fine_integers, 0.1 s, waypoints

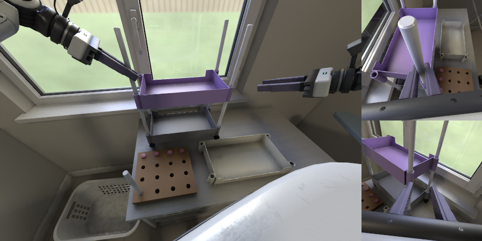R 399 -513 1143, 85 31 -42, 34 -94 0, 44. L 598 -61 1190, -2 -71 -71, -100 3 0, 15. Base. Head -25 44. Camera 144 -35 1372, 65 -31 -69, -42 -91 0
39935,-51262,114339,-24608,-4334,-15745,4444,59837,-6085,118968,17291,-17812,7191,1546,0,0,0,-4383,7669

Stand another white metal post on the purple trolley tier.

40024,-51296,114411,-24595,-4351,-15740,4444,59838,-6089,118967,17260,-17835,7184,3946,-40,-10,1,-4495,7629
